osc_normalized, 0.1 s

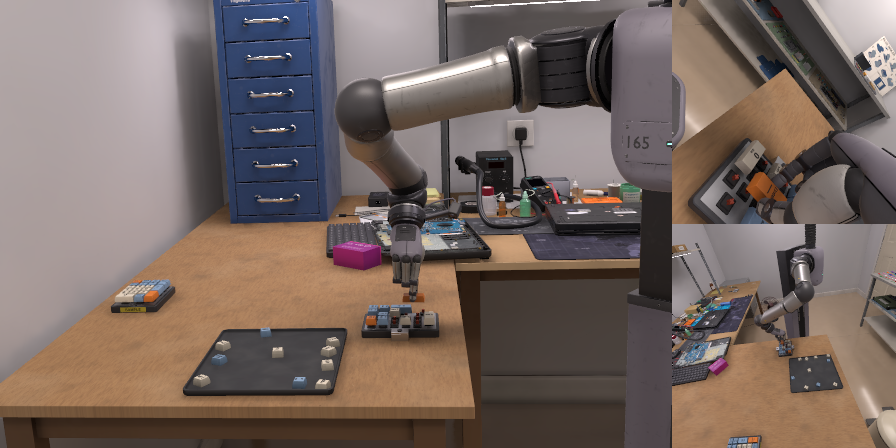R 101 -431 59, 0 0 -100, 78 63 0, 5, tips 13 27 104, 13 52 106, 6 37 59, -8 34 52. Base. Camera 1040 461 464, -64 -74 -21, -75 66 -5

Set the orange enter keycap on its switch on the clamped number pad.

[-0.017, 0.006, -0.003, 0.000, 0.000, 0.000, 1.00, 0.000, 0.000, 0.000, 0.000, 0.000, 0.000, 0.000, 0.000, 0.000, 0.000, 0.000, 0.000, 0.000, 0.000, 0.000]
